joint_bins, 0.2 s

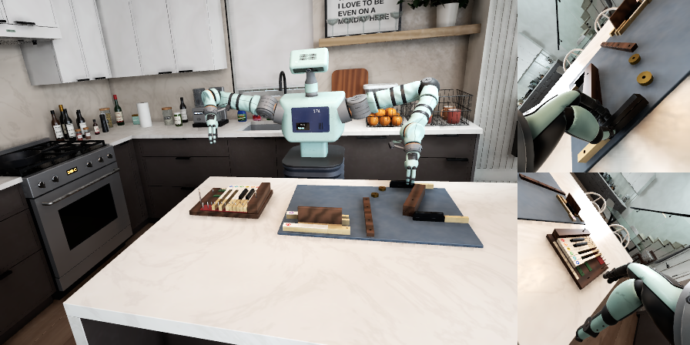R joints 134 119 -118 122 116 -69 32, 408 -391 1122, 0 0 -100, 97 25 0, 81, tips 13 -10 103, 20 89 104, 5 90 105. L joints 82 108 -102 121 67 -35 63, 426 430 949, 0 0 -100, -100 -2 0, 6, tips 12 -29 104, 20 -48 105, 5 -48 105. Torso joints 263. Base. Camera 1748 241 1450, -90 -29 -33, -28 96 -8

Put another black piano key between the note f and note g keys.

128 128 128 128 128 128 128 255 128 128 128 128 128 128 128 128 128 133 133 133 130 145 121 117 0 128 128 128 128 128 128 128 128 128 128 128 128 128
